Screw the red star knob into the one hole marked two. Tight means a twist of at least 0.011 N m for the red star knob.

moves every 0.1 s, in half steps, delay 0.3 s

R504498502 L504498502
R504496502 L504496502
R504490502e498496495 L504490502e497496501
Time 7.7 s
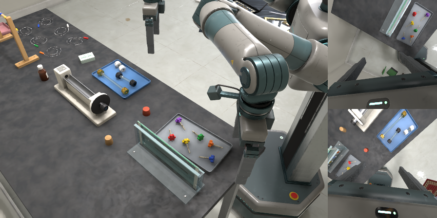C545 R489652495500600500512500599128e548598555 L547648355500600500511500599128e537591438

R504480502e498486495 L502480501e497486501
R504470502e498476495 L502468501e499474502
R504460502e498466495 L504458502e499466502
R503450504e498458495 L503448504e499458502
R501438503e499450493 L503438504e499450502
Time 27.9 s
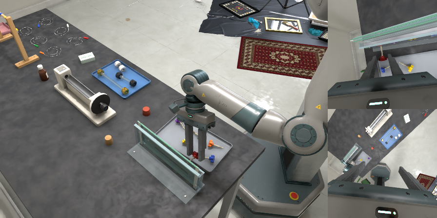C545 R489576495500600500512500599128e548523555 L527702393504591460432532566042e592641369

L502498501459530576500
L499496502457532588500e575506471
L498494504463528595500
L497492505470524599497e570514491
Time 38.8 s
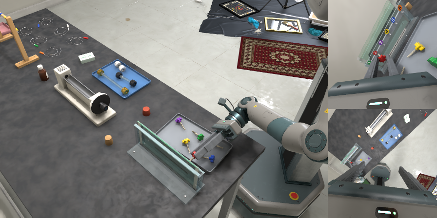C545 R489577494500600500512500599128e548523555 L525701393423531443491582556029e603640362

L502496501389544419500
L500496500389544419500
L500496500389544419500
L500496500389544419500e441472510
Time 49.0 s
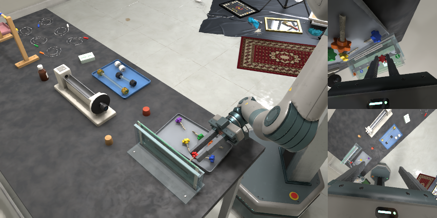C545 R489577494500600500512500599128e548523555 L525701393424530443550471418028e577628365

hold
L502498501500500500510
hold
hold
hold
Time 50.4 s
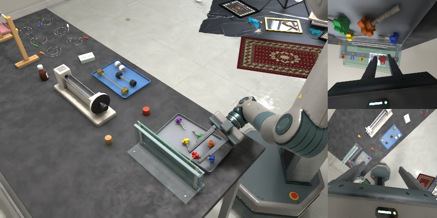C545 R489577494500600500512500599128e548523555 L525701393424531443565544438038e588633362

L502498501615456588500
L502496501615456588500
L502496501613456587500
L502496501614454585500e551526506
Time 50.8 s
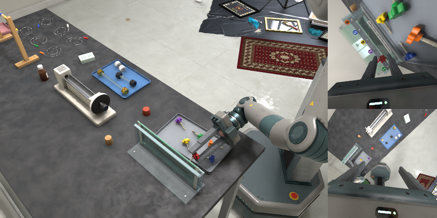C545 R489577495500600500512500599128e548523555 L525701393424531443539592498038e597637361

L502496501614454585500
L502498501615454588500
L504498502615454588500e552526513
L504498502615454588500
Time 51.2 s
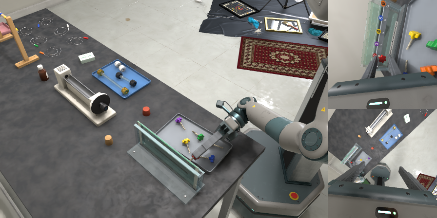C545 R489577495500600500512500599128e548523555 L525701392424531443487579560038e606641362

L502496501613456587500
L502498501613456587500e553526520
L502498501613456587500
L502498501595462573497
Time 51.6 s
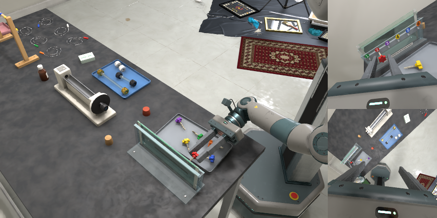C545 R489577495500600500512500599128e548523555 L524701392424531443444513582038e615646364

L504498502561476547500
hold
L504498502510496507497
hold
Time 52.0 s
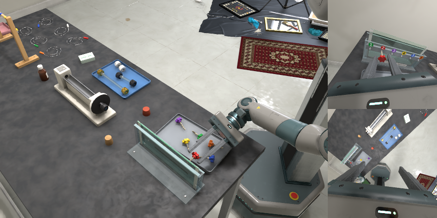C545 R489577495500600500512500599128e548523555 L524701392424531443437444554035e623650367

L502496501500500500497
hold
L502496501500500500497
hold
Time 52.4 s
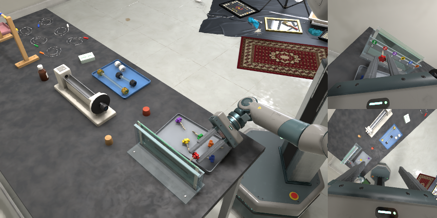C545 R489577495500600500512500599128e547523555 L525701392424531443439436547029e624650368

hold
hold
hold
hold
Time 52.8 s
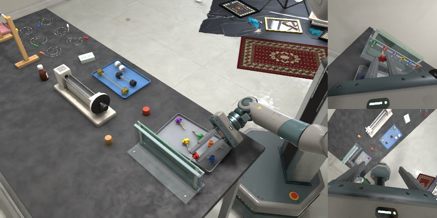C545 R489577495500600500512500599128e548523555 L525701392424531443439436547028e624650367

hold
L501498503
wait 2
L501500503464514475500e475490492
L501500503428528448500
L499500502401540425500
L500498500390544417500e440474476
L500498500387546413500
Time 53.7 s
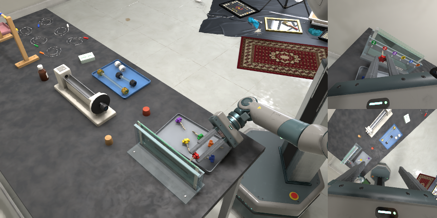C545 R489576495500600500512500599128e548523555 L525701392424530443436451559027e621649367

L500496500384546414500
L500496500384546414500e440470485
L501496503390546417496
L501496503409538431509
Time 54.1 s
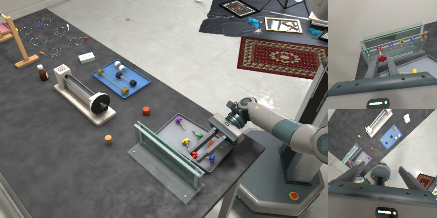C545 R489577495500600500512500599128e548523555 L525701392424530443448525582029e612645363

L501498503432528448500
L501498503449520463500
L501498503457516469500
L501498503461516471500
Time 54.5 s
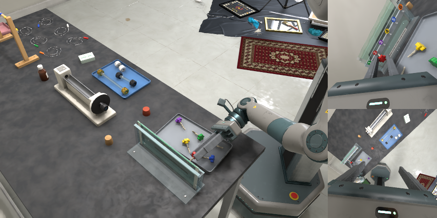C545 R489577494500600500512500599128e548523555 L525701392424531443486579560029e605641362

L501498503458518467500e472488497
L501498503439526453500
L501498503416534437500
L501498503398540423500e445474501
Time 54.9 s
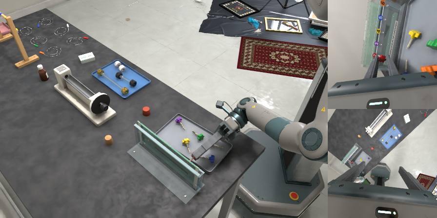C545 R489577495500600500512500599128e548523555 L524701392424530443506591541029e602639362

L502498501390544417500
L502498501386546415500
L502498501384546414500
L502498501384546414500e438472511
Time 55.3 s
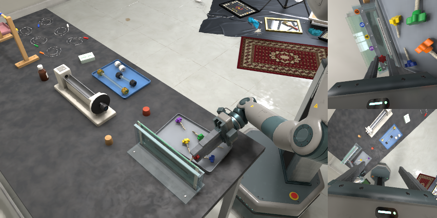C545 R489577494500600500512500599128e548523555 L524701392424531443544589488029e594636361

L502496501384546414497
L502496501386546415496
L502496501386546415509
L501496503386546415500e437470522
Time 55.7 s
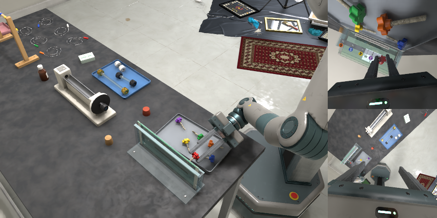C545 R489577495500600500512500599128e548523555 L525702392423531443564534431028e585631363

L501496503389546419500
L499496502408536433500
L499496502432528449509
L499498502450520461500
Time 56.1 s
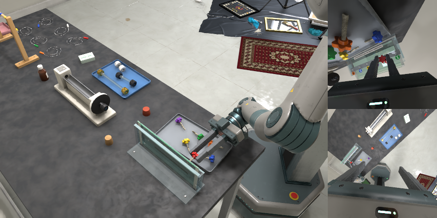C545 R489577494500600500512500599128e548523555 L525701392424530443543457420029e576627366

L501498503458518467500
L501498503461516471500
L501498503459516470500
L501498503440524454500
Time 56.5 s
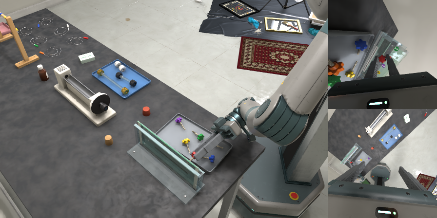C545 R489577495500600500512500599128e548523555 L525701392424530443517424437029e571624368

L501498503423532440500e450474533
L501498503433528450500
L501498503459516470500
hold
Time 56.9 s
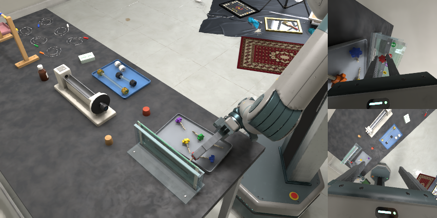C545 R489577494500600500512500599128e548523555 L525701392424530443491408463029e566622371

hold
hold
hold
L501498503500500500510
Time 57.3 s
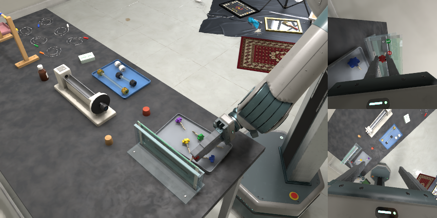C545 R489577495500600500512500599128e548523555 L524701392424530443477405481029e562620373

hold
hold
hold
L504498502520492514500
L504498502555478542500
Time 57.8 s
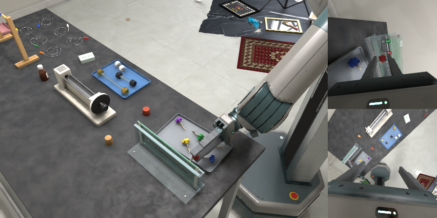C545 R489577495500600500512500599128e548523555 L524701392424530443476405481039e562620374

L504498502588466565500
L503498499608458582500
L503496499617454589500
L503496499617452591500e563530469
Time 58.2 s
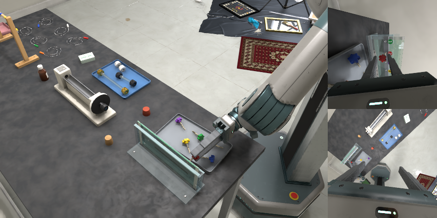C545 R489577495500600500512500599128e548523555 L524702393424531443495409458039e566622371

L502496501617452591500
L502496501617454591500
L501498503617454591500
L502496501618454589500e557528484
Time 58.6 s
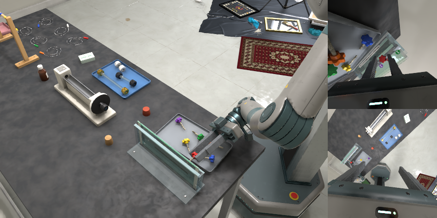C545 R489576494500600500512500599128e548523555 L524701392424531443546463419039e577627365

L502496501620454590500
L502496501620452590500
L502498501620452590500
L502498501617452591500e555528499
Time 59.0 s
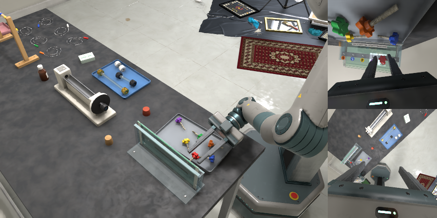C545 R489577495500600500512500599128e548523555 L524701392424531443565543437039e587632362

L502498501617452591500
L502498501617452591500
L502498501618454589500
L502496501618454589500e555526503
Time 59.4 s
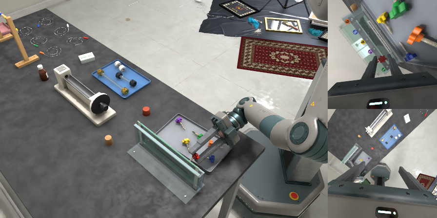C545 R489576495500600500512500599128e548523555 L524701392424531443537593500039e596637361

L502496501620454590500
L502496501620452590500
L504498502620452590500e554528514
L504498502618452589500
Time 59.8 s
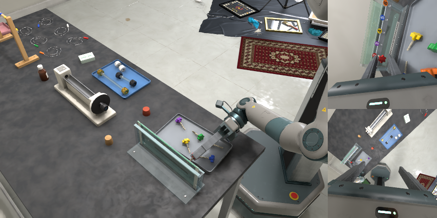C545 R489577495500600500512500599128e548523555 L524701392424531443484576563039e606641362

L502498501618452589500
L502498501618452589500e554528521
L502496501598460577497
L502496501564474551496
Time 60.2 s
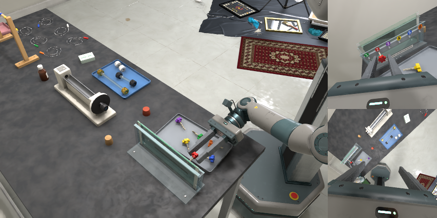C545 R489577495500600500512500599128e548523555 L524702392424531443441505581039e615646364

hold
L502498501510496507497
hold
L504498502500500500497
